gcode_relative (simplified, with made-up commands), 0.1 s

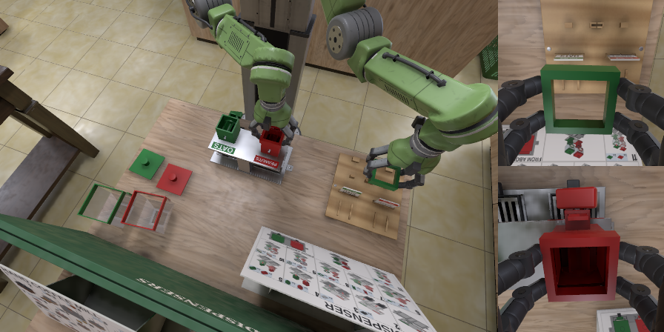R 350 140 979, -5 6 -100, 1 100 6, 59, tips 18 -38 146, 18 37 146, -18 37 146, -18 -38 146. L 386 456 1005, 0 1 -100, 3 100 1, 59, tips 18 36 146, 18 -39 146, -18 -39 146, -18 36 146. Base. Camera 712 217 1575, -37 -17 -91, -34 94 -4

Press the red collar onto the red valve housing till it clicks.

T1 G91 G1 X0.1 Y0.0 Z-1.8 A-0.6 B-0.8 C0.0 S44.0
T2 G91 G1 X0.0 Y0.0 Z0.0 A0.0 B0.0 C0.0 S44.3
